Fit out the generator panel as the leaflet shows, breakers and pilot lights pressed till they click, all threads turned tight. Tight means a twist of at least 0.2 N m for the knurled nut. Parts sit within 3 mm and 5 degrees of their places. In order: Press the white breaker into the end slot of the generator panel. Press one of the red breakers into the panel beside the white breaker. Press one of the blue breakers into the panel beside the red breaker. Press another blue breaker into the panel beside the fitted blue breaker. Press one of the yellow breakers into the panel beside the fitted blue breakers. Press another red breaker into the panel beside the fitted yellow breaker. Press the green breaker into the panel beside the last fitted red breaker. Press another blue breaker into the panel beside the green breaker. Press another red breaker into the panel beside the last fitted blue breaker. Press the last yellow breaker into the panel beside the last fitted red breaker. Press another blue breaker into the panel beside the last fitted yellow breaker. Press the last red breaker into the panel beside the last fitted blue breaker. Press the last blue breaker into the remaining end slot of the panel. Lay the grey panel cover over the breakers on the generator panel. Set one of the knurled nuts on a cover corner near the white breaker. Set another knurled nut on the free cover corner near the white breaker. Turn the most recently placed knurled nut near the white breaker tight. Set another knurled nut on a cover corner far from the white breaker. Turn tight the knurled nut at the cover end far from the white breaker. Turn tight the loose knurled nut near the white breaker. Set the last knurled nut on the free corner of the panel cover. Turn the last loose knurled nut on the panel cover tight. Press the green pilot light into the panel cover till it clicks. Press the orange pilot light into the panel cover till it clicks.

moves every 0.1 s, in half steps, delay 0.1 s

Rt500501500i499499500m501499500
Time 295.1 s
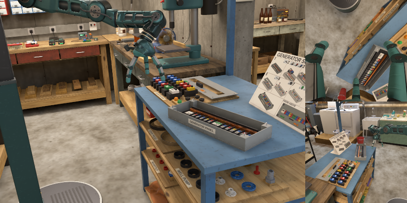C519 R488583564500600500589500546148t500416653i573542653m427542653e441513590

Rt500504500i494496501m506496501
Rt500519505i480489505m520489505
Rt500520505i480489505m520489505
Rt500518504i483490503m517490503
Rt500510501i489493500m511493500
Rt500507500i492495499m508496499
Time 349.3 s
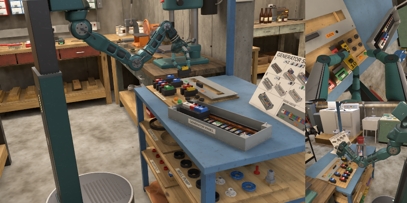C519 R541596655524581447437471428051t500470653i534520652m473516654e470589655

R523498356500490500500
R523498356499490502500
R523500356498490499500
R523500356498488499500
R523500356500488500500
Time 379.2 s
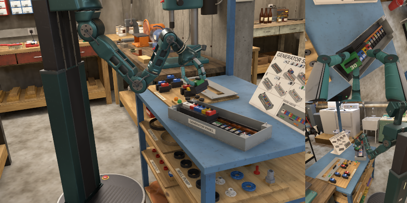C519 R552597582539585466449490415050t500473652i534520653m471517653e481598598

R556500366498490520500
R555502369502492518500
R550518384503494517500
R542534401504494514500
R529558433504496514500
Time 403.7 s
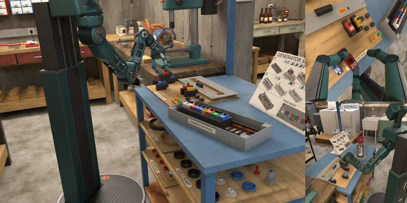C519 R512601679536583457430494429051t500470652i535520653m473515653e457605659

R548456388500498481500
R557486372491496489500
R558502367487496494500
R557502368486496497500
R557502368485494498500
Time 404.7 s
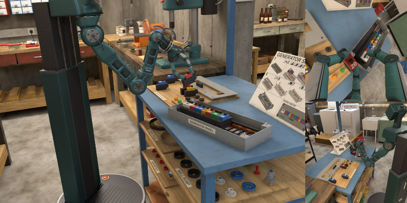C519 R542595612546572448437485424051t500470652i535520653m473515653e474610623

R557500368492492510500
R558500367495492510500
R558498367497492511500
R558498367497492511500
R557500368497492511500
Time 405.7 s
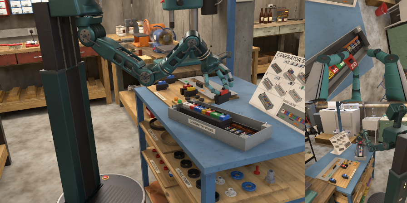C519 R572598543538579451452472417051t500470652i535520653m473515653e492583581

R530562434501496506500
R514582473503498505500
R504582500
R501562506
R500536504498500501500
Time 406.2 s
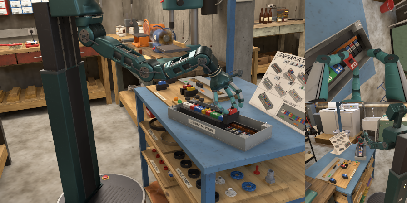C519 R576616534535581454454472416051t500470652i535520653m473515653e491581577

hold
hold
hold
hold
R494506513499498503500
R489510521496496505500
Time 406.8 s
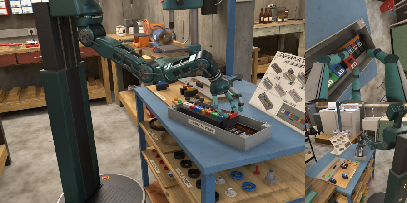C519 R576617535535581453454471416051t500470652i535520653m473515653e491582578

R492516517
R497518507
R498524501
R500524500
R500524500
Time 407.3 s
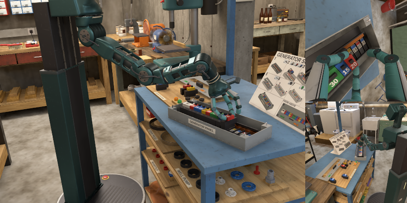C519 R574622537534581452456468416051t500470652i535520653m473516653e490585580

R499528503t500501501m502499499
R499534503m503498498
R498536501t500502501m505497497
R500526500t500502501m508495497
R498514501m511494497
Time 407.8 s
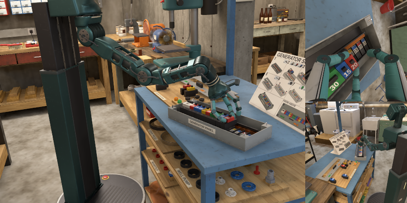C519 R574623537536580452456469416051t500471652i535520653m472516652e490585580

R498504501t500501501m514492497
R500496500
R500496500
Rt500501498m503498499
R501498502t500503497m505497497
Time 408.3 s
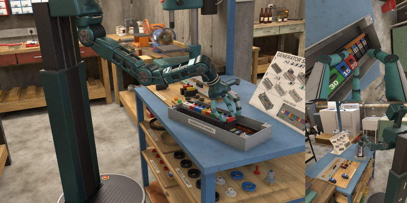C519 R574623537534581452457469416052t500469654i535520653m472516654e490585580

Rt500504496m507496496
Rm507496497
Rt500501500m502499500
Rt500499502m500500501
Rt500498502i501501500m499501501
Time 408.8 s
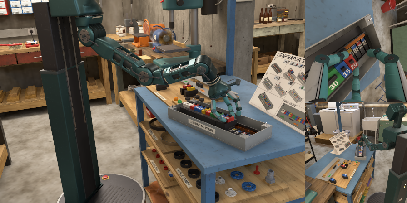C519 R574623537534581452456468416054t500469652i535520653m470517654e490585580

Rt500497501i502501500m499501500
Rt500497500i503502500m498501500
R500496500t500493500i505503500m495503499
R500476500i503502500m495503499
R497454507i501500500m497502499
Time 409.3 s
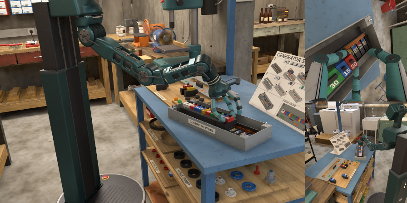C519 R574621538534581452457468416065t500462653i539522653m466520653e490584580

R490442541500504500500t500499499i498499500m500500499
R481448583500506500500i497498500
R475468615500506500500i496498500
R471488627500508500500i496498500
R469498632501510502500
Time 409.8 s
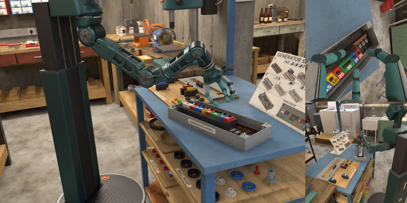C519 R569610558532581451453469418063t500461652i535520653m466520652e489592591

R470500634501512502500
R470500634500512500500
R470500634500512500500
R469500632502512499500
R469500632502512499500
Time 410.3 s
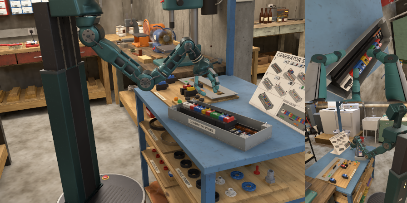C519 R562610593528581448444470423062t500461652i534520653m466520652e486601611

R469500632500512500500
R471498631500512500500
R471498631502512499500
R471498631502512499500
R472498628500510500500
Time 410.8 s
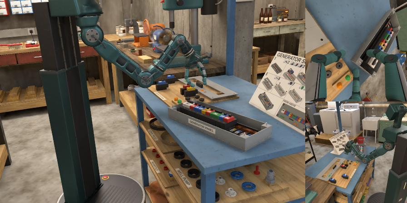C519 R554609627522581446436471429062t500461652i534520653m466520652e482602632

R472500626500508500500
R474508610500506500500
R480516588500504500500
R487524555
R493528530502502499500
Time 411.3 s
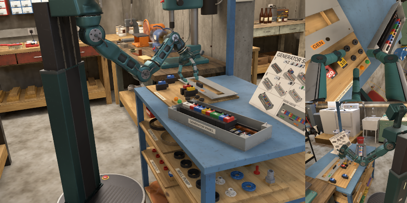C519 R548612653520581444432470433062t500461652i534520653m466520652e479599646

R497520511
hold
hold
R501510497
R501522497501498502500
R501536497
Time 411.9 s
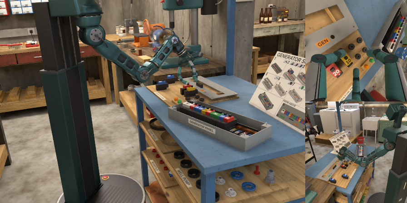C519 R547616654520581445432471433062t500461652i534520653m466520652e477601645

R501542497
R502536499
R500524500
R500512500
R500504500
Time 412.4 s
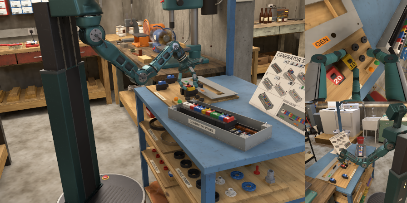C519 R548624654519581445432471433062t500461652i534520653m466520652e475604644

hold
hold
Rt500510500m509495500
hold
hold
Rt500504500m505497500
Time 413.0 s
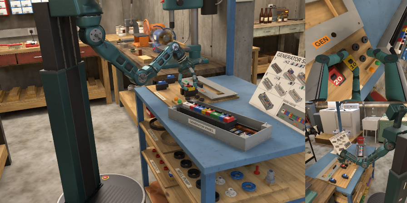C519 R548624654520581445432471432052t500468653i534520653m472516653e475604644

Rt500505500m507496499
Rt500507499m510494498
Rt500509499m512493497
Rt500510497m513492495
Rt500511496m514492494
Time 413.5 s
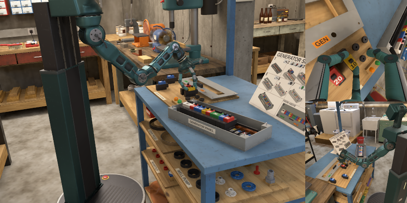C519 R548624654520581445432471432051t500470654i534520653m473516654e475604644

Rt500511494
hold
hold
R500472500
R500440500
R500400500
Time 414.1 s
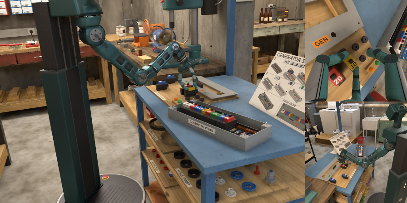C519 R548621654520581445432471432050t500470652i534520653m473516653e476602645

R500380493
R511388458500498500500
R521422414498496501500
R531460379498494501500
R535484363500492500500
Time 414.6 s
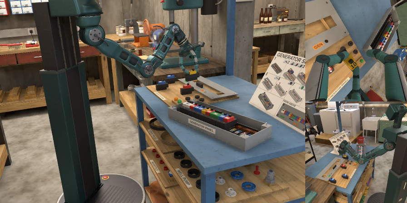C519 R551597643521581445434471431050t500470652i534520653m473516653e487593641

R534498358500492500500
R535500360500492500500
R535500363500490500500
R535498363500488500500
R535498360500488500500
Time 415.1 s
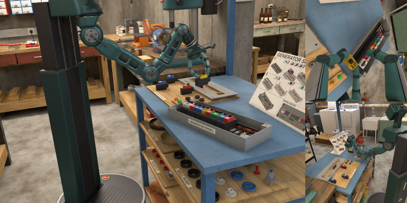C519 R560596606525581448440471425050t500470652i534520653m473516653e492594617

R535498360500490500500
R534500361500490500500
R534500361500488500500
R534498361500488500500
R535498360500490500500
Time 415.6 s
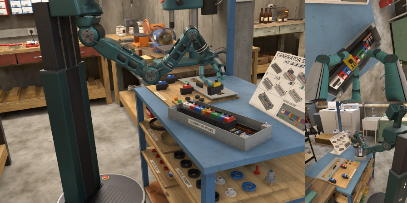C519 R569596570530582451448471420050t500470652i534520653m473516653e495586594

R535498360499490498500
R533502364499490498500
R529518380
R525536400500494500500
R517560433
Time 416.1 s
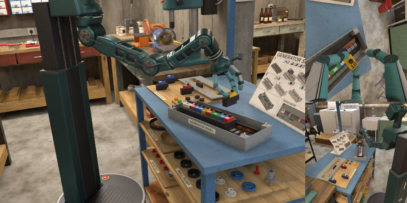C519 R578599536533582453454471416050t500470652i534520653m473516653e496569575

R510580470
R503584498
R500564504
R500536504
hold
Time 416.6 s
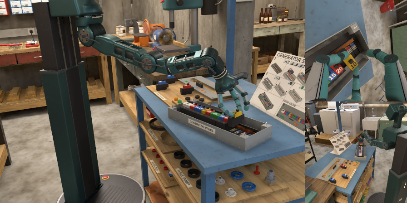C519 R580616529534582453455470416050t500470652i534520653m473516653e495570574

R500502500
hold
hold
R499500503
R495504510498502501500
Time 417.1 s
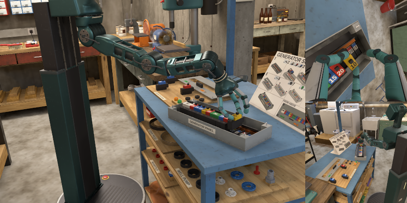C519 R580617529534582453455470416050t500470652i534520653m473516653e495571574

R490512518497504502500
R491518515
R497520507
R500520500
R500524500
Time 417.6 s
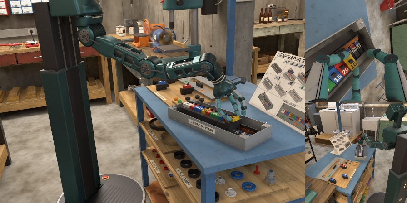C519 R578621532533581451454469417050t500470652i534520653m473516653e493576576

R498526501
R497528502
R498534501t500501502m503498499
R498538501t500501503m504497499
R500526500t500502503m506496499
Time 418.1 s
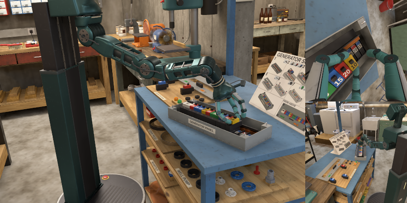C519 R578623532534580451454469417051t500471652i534520653m472516653e493576576

R500514500t500501503m509495499
R499506498t500500502m512493498
R499498498t500500501m515491496
R499498498
hold
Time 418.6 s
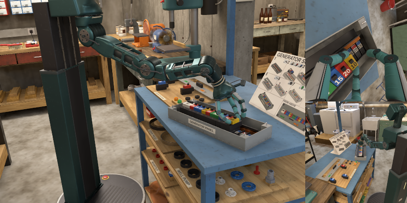C519 R578622532533581452454469417051t500469655i534520653m473516654e493577576

R500500500498500501500t500503495m503498497
Rt500499495
Rt500499497m502499498
R501498502t500500502m501499500
Rt500501504m500500502
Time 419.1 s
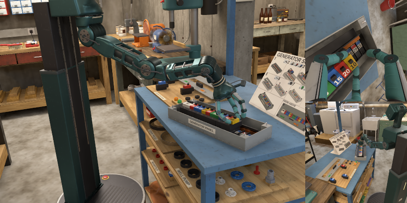C519 R578623532533581451454469417053t500467652i534520653m472516653e493577576

Rt500500503i501501500m500500501
Rt500498501i502501500m499500500
Rt500497500i503502500m499501500
R500498500t500493499i505503500m495503499
R500474500t500488498i508504500m493504499
R497450507t500491498i505503500m496503499
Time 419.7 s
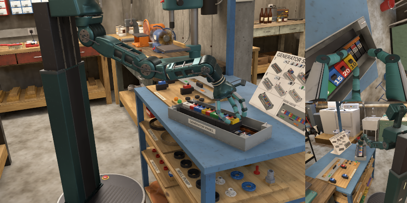C519 R578621532533581452455469417066t500460654i539523653m467519654e493576576

R487442532499502498500t500498499i501501500m499501499
R471454563t500503499i498499500
R461466588499504498500i497498500
R453482610498504497500t500502500i496498500
R445496627500506496500t500501500i496498500
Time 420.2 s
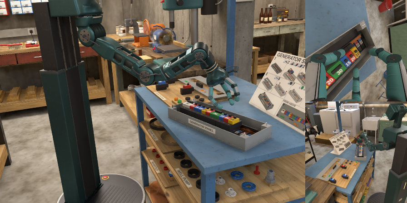C519 R571609549534580450452469418067t500460652i539522653m466520653e489590586

R442502633501508497500t500501500i496497500
R441500636501508497500
R441500636501508497500
R440502634501508497500
R442502633501508497500
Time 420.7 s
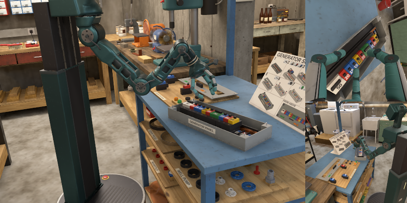C519 R555609584534578448446471421063t500460652i535520653m466520653e480606606

R442502633503508498500
R443500635503508498500
R443500635502510496500
R442500633502510496500
R442500633505508497500
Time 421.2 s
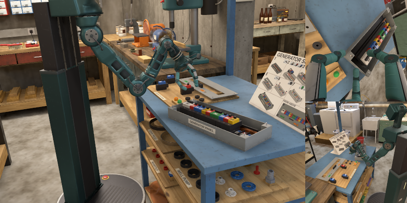C519 R540609618533578447439475425063t500460652i535520653m466520653e471612626

R442500630505508497500
R442498630506508499500
R443500632504508500500
R443500632506506501500
R443500632506506501500
